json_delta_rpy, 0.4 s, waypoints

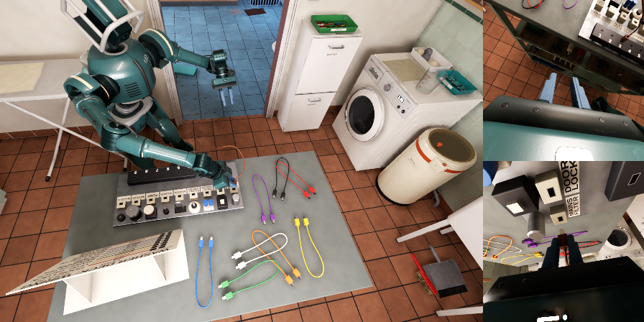R 704 -171 100, 45 35 -82, -61 79 1, 17. L 486 167 190, 45 -37 -81, -64 -77 0, 28. Base. Camera 913 -608 968, -22 53 -82, 88 46 6

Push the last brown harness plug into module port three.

{"right": {"position": {"x": 0.0, "y": 0.0, "z": -4.0}, "rotation": {"roll": -0.1, "pitch": 0.0, "yaw": 0.1}, "grip": 0.00}, "left": {"position": {"x": -0.1, "y": -0.7, "z": -0.6}, "rotation": {"roll": -0.1, "pitch": -0.3, "yaw": 0.0}}, "base": {"forward": -0.2, "left": -0.5, "turn_left": 0.0}}
